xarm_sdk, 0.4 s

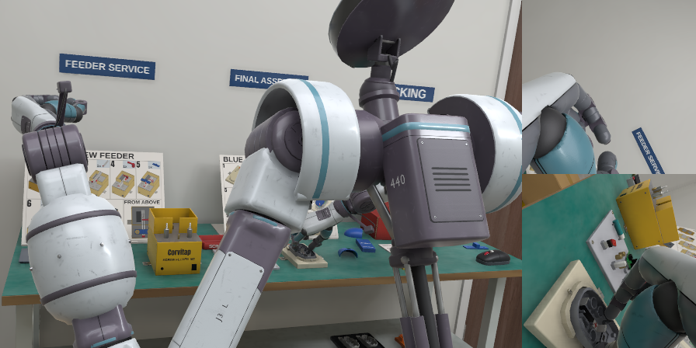R 659 -165 44, 58 -2 -81, 5 100 1, 18, tips 20 30 153, 23 82 154, 9 54 93. L 374 550 468, 81 -56 17, -56 -83 -1, 3, tips 24 -41 133, 27 -75 136, 9 -54 93. Base. Camera -741 604 563, 90 -39 -19, -38 -92 9
right.set_servo_cartesian([659.4, -165.4, 44.3, 179.0, 35.6, 176.6])
right.set_gripper_position(130)
right.move_thumb(19.9, 29.6, 152.8)
right.move_index(22.9, 82.2, 153.7)
right.move_middle(8.6, 54.4, 92.9)
left.set_servo_cartesian([374.1, 549.7, 468.0, -4.3, -80.3, 150.0])
left.set_gripper_position(23)
left.move_thumb(24.4, -41.1, 132.8)
left.move_index(26.9, -75.0, 135.7)
left.move_middle(8.5, -54.4, 93.1)
base.move(0.0, 0.0, 0.0)

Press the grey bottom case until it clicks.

right.set_servo_cartesian([659.9, -165.2, 48.8, 180.6, 34.5, 177.6])
right.set_gripper_position(200)
right.move_thumb(23.6, 27.7, 153.8)
right.move_index(20.9, 98.2, 155.7)
right.move_middle(8.6, 54.4, 93.0)
left.set_servo_cartesian([377.5, 549.9, 467.7, -4.0, -80.4, 149.7])
left.set_gripper_position(24)
left.move_thumb(24.0, -40.9, 133.0)
left.move_index(27.1, -75.4, 135.2)
left.move_middle(8.5, -54.4, 93.2)
base.move(0.1, 0.0, 0.0)
